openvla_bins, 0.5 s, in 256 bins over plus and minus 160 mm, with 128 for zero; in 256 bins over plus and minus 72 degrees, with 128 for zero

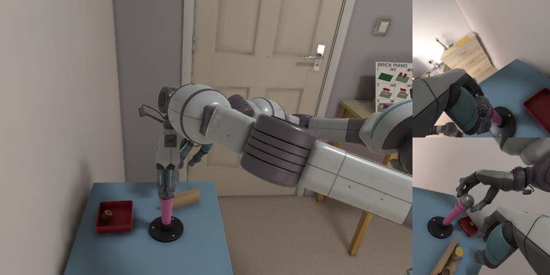R -68 83 1108, -44 77 46, -78 -7 -62, 31, tips 21 33 153, 33 84 154, 9 84 154. L -122 141 966, -7 87 50, -8 -50 86, 54, tips 22 -20 153, 30 -95 155, 6 -95 155. Camera 781, 6 -87 -48

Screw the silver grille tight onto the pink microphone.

128 128 128 128 128 128 66 128 128 128 128 128 128 128 128 128 129 129 128 127 127 128 71 129 111 124 127 140 126 128 133 126
